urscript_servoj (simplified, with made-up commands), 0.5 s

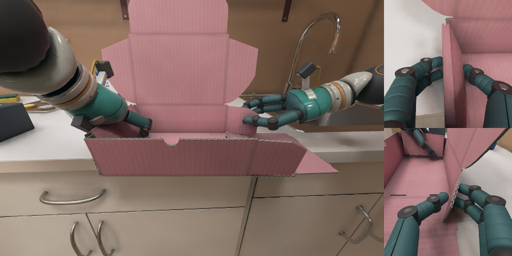R joints 33 42 -9 92 -74 69 -163, 503 -150 960, 20 92 -34, 97 -15 18, 9, tips 0 -7 143, 12 23 149, -12 14 145. L joints 112 54 -120 126 -148 57 28, 497 123 934, 69 -11 -72, -13 -99 2, 29, tips 0 32 145, 12 -14 147, -12 -15 144. Torso joints 481. Base. Head -3 24. Camera 200 -4 1071, 92 -4 -40, -5 -100 0
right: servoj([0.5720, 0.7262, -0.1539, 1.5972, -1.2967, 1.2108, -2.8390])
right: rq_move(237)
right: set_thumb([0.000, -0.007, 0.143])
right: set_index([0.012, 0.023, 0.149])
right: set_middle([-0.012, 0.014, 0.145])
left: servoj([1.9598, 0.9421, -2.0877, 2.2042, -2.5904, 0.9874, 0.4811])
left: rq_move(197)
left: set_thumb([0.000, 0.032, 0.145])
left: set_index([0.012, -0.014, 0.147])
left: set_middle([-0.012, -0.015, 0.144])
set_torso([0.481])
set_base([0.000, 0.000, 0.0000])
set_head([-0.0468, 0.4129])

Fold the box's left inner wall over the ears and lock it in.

right: servoj([0.4877, 0.8327, -0.0640, 1.6198, -1.1193, 1.3684, -2.7813])
right: rq_move(131)
right: set_thumb([0.000, -0.039, 0.145])
right: set_index([0.012, 0.040, 0.146])
right: set_middle([-0.012, 0.038, 0.146])
left: servoj([1.9396, 0.9240, -2.0883, 2.1979, -2.6193, 1.0183, 0.5023])
left: rq_move(227)
left: set_thumb([0.000, 0.018, 0.142])
left: set_index([0.012, 0.003, 0.140])
left: set_middle([-0.012, -0.013, 0.144])
set_base([0.000, 0.000, 0.0001])
